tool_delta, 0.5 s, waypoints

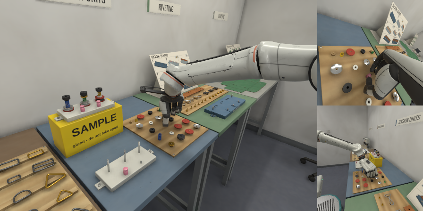R 49 426 726, 0 100 0, 4 0 100, 11, tips 24 43 154, 25 90 157, 9 62 105, -14 57 94, -30 55 85. Camera 441, 2 42 91, 100 -5 0

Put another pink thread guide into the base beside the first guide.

R499499512500500500499t500500500i500500500m500500500r500500500l500501499
